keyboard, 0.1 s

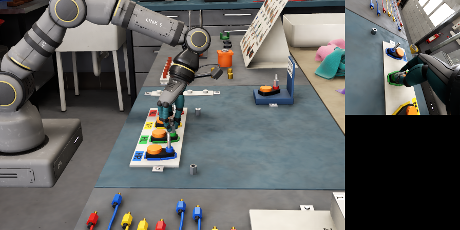R -17 427 1014, 1 100 0, -72 1 -69, 2, tips 13 29 105, 14 50 105, 6 38 53. Base. Camera 469, -1 37 93, 100 4 0

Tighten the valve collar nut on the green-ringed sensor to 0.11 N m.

> thumb 1 -1 0 index 0 2 0
